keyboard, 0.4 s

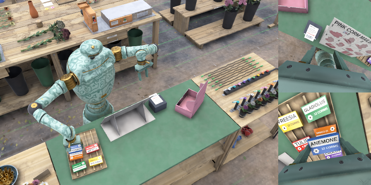R -472 1527 879, 0 100 1, -97 0 -24, 94. L 24 1290 1363, 11 97 -24, -73 -8 -68, 60. Base. Camera 1632, -1 73 68, 100 1 0

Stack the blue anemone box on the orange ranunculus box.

R> a5 r2 s11 e1 x3
